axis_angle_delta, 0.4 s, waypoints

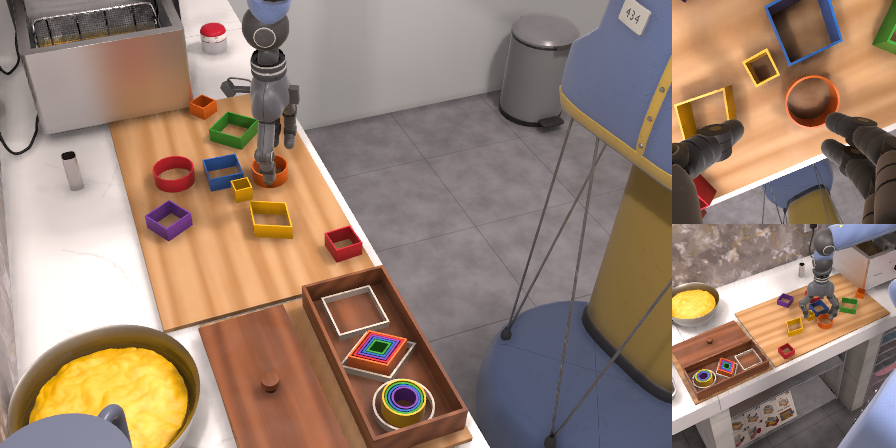R 691 -322 92, -2 -1 -100, -61 -80 2, 82, tips 0 -53 176, 15 51 178, -15 51 178. Base. Camera 1139 752 958, -35 -66 -67, -88 47 0

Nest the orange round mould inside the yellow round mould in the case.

position: -0.4 -4.1 -1.8; rotation: -0.52 0.25 0.82 0.9; gripper: 8.2; thumb: 0.0 -0.1 0.0; index: 0.0 0.0 0.0; middle: 0.0 0.0 0.0
base: 0.0 0.0 0.0
